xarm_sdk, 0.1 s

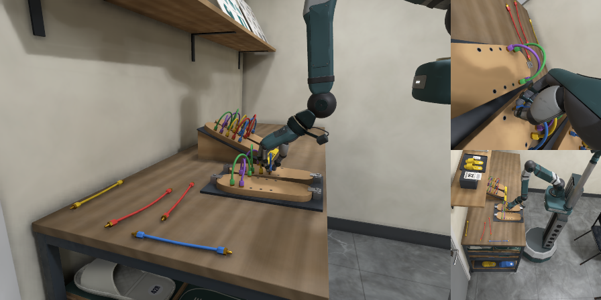R 489 63 55, 20 -26 -94, 85 52 4, 2, tips 16 36 124, 24 53 125, 6 53 125. Base. Camera 219 822 307, 48 -84 -25, -87 -50 1
arm.set_servo_cartesian([489.2, 63.5, 55.5, 177.8, 19.3, 120.9])
arm.set_gripper_position(20)
arm.move_thumb(16.5, 36.1, 124.5)
arm.move_index(23.7, 53.3, 125.4)
arm.move_middle(6.3, 53.5, 125.1)
base.move(0.0, 0.0, 0.0)

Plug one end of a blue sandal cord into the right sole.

arm.set_servo_cartesian([489.5, 63.4, 52.9, 178.1, 19.3, 121.0])
arm.set_gripper_position(0)
arm.move_thumb(17.3, 53.0, 118.5)
arm.move_index(21.7, 45.2, 122.4)
arm.move_middle(6.0, 46.5, 121.5)
base.move(0.1, 0.0, 0.0)
